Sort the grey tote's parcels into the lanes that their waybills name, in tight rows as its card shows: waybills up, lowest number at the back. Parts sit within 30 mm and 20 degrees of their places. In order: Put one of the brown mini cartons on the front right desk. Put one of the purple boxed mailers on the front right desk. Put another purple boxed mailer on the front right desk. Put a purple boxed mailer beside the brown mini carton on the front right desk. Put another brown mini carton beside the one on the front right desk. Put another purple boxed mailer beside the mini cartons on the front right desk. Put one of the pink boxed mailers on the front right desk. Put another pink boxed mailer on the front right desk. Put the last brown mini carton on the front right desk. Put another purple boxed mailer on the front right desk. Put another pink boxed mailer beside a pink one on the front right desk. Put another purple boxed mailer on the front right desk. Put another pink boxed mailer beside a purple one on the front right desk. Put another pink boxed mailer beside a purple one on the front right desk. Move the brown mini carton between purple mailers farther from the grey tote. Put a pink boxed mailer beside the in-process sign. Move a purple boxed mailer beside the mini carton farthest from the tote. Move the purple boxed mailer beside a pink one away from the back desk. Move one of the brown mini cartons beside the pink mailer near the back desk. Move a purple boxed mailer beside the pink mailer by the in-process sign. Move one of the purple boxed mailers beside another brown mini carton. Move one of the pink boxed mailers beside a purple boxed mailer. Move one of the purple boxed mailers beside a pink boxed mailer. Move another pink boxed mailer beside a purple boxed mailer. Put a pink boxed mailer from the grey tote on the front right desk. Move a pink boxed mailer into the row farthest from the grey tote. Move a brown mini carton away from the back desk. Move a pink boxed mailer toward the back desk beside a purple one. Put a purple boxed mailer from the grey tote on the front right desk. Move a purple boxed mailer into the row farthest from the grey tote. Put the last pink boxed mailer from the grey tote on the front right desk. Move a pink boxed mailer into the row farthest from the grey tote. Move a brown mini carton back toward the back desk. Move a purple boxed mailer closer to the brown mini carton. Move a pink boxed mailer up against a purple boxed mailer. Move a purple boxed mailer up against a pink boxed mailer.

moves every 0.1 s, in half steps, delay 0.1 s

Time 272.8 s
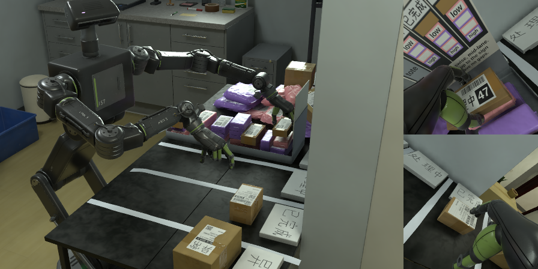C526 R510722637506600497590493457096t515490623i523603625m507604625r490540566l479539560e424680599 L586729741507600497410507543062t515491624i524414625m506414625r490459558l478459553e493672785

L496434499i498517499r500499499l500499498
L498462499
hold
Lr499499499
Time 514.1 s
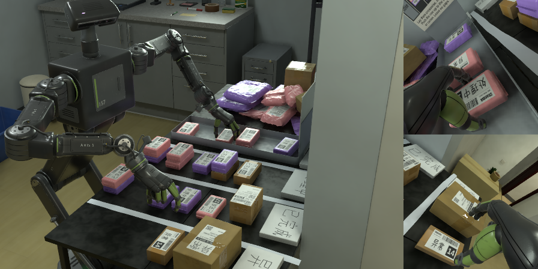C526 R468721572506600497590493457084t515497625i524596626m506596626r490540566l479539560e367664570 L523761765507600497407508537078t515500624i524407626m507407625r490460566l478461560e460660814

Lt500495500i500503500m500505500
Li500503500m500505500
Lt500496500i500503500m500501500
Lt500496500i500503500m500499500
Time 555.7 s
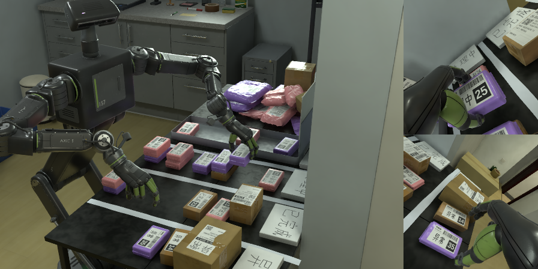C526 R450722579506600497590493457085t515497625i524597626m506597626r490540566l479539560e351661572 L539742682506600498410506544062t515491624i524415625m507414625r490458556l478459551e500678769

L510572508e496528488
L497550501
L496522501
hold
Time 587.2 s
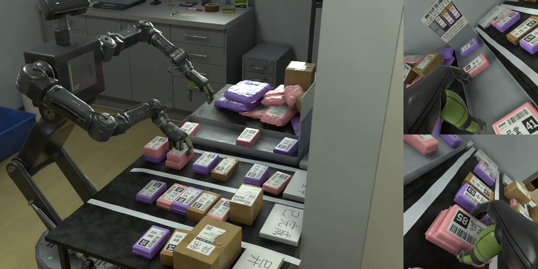C526 R473755719506600497590493458065t515508624i523587625m506587625r490540564l479540558e403699667 L493722782506600497410507543085t515503624i524404626m507403625r490460566l478461560e423658855

Rt502536494i499483499m500483497r500500497l501501498
R495482496i499482499r500500497l501500498
R490454492r500500497l500500498
R477436475r500500497l500500498
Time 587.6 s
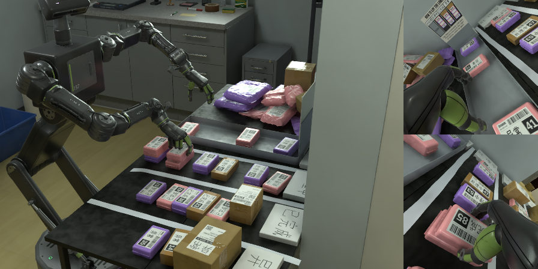C526 R471749718506600497590493458064t515508625i524587626m506587625r490540560l479540555e403698665 L493722782506600497410507543085t515503624i524404626m507403625r490460566l478461560e423658855

R453436452
R437444432r500501497l500501498e473482419
R429454425e464482414
R427466422e455486417
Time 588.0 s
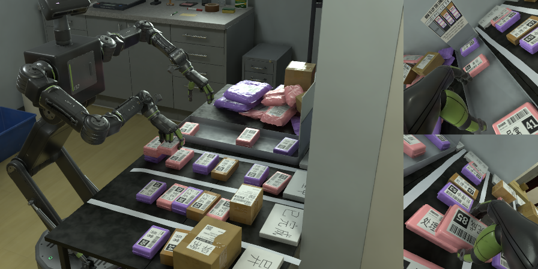C526 R460739705507600497590493457064t515508625i524587626m506587625r491541557l479541553e398694648 L493722782506600497410507543085t515503624i524404626m507403625r490460566l478461560e423658855

R426478419t503535493r499501499l500501498e443490419
R426494419e434492422
R427516422e425500430
R429536425r500502499e418506438
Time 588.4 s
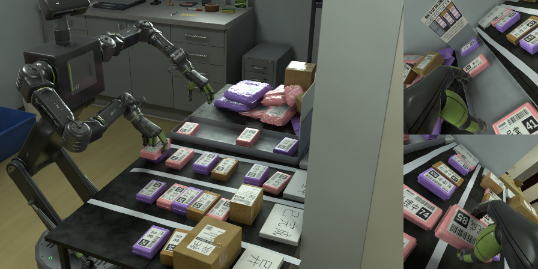C526 R444739686506600497590493457064t515508624i524587626m506587625r490542556l478541551e383693631 L493722782506600497410507543085t515503624i524404626m507403625r490460566l478461560e423658855

R432548428e413506445
R434554428500502500500e411504452
R436554429e409498458
R441552437e417496465
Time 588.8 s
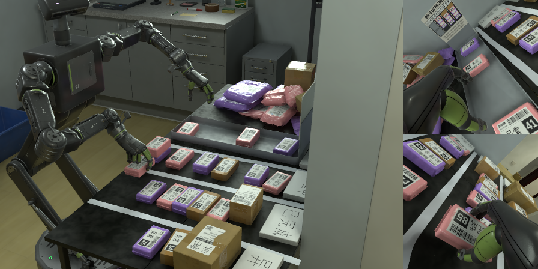C526 R430751671506600497590493457064t515508624i524587626m506587625r490543556l478541551e364694620 L493722782506600497410507543085t515503624i524404626m507403625r490460566l478461560e423658855

R452546449e432496476
R467532467e456498487
R484512484
R495502496
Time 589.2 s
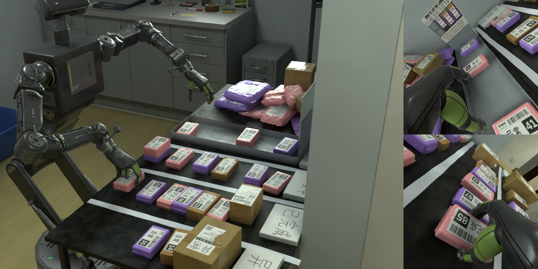C526 R424757665506600497590493457064t515508624i524587626m506587625r490543556l478541551e353693616 L493722782506600497410507543085t515503624i524404626m507403625r490460566l478461560e423658855

hold
hold
R503514497
R510528495
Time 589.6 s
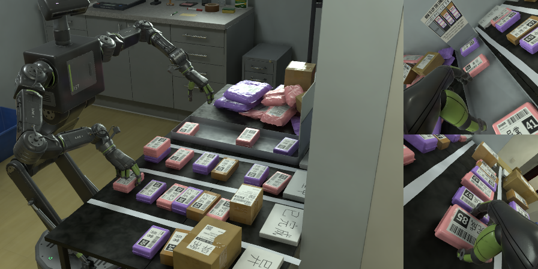C526 R425760665506600497590493457064t515508624i524587626m506587625r490543556l478541551e354693616 L493722782506600497410507543085t515503624i524404626m507403625r490460566l478461560e423658855

R520522490
R529508485
R529508485
R521512488
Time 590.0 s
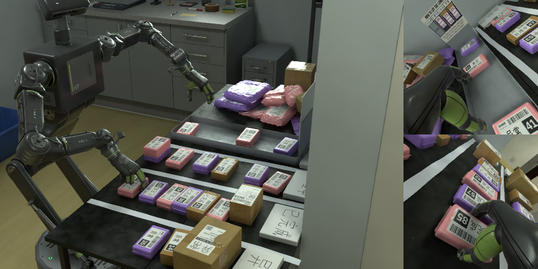C526 R430763662506600497590493457064t515508624i524587626m506587625r490543556l478541551e356695618 L493722782506600497410507543085t515503624i524404626m507403625r490460566l478461560e423658855

R510506495
R501504496
hold
hold
hold
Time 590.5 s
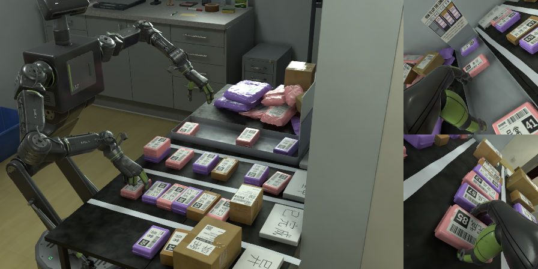C526 R432763662506600497590493457064t515508624i524587626m506587625r490543556l478541551e356695618 L493722783506600497410507543085t515503624i524404626m507403625r490460566l478461560e423658855

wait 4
Le500494500
hold
Re500500500 Le503488499
Rt502532495i499485499m500485497
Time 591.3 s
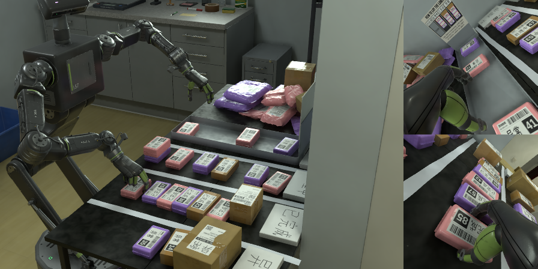C526 R432763662506600497590493457064t515508624i524587626m506587625r490543556l478541551e357694618 L493722782507600497410507543085t515503624i524404626m507403625r490460566l478461560e423657854

R499502497t501515499i499493500m500493499 L498498499497506497500
R499498497t500499500i500501500m500501500 L498496499493514491500
R498496499t500498500i500503500m500503500 L497498501490518486500e484472505
Rt500496500i500505500m500505500 L496498501487522483500
